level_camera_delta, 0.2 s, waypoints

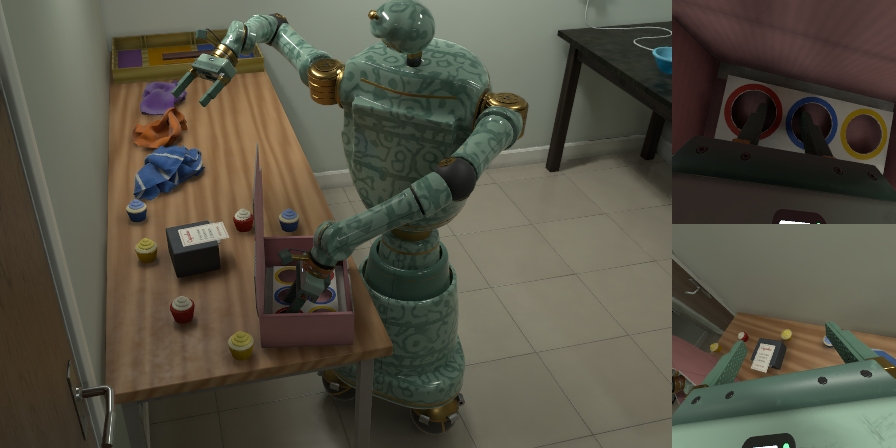R -357 729 1653, -57 50 -66, -71 12 70, 110. L -94 1060 1239, -49 87 -3, -6 0 100, 47. Base. Camera 1083, 1 56 83, 100 -1 0

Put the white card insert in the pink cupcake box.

R500500500 L500500500500500500500 B500500500
